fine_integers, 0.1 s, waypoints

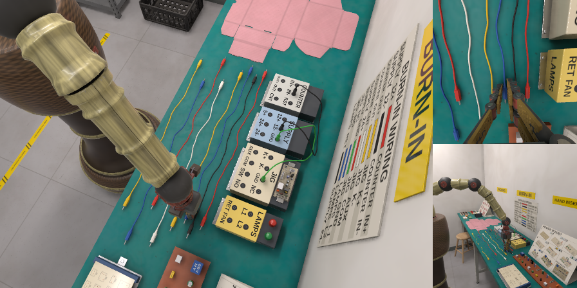R 571 -451 20, -1 -3 -100, 96 -28 0, 10. Base. Camera 711 -588 895, -8 38 -92, 99 11 -5
57098,-45127,1962,24930,18788,-440,1025,0,0,0

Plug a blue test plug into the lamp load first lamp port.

56895,-45001,1787,24862,18881,-509,0,-5,6,-3
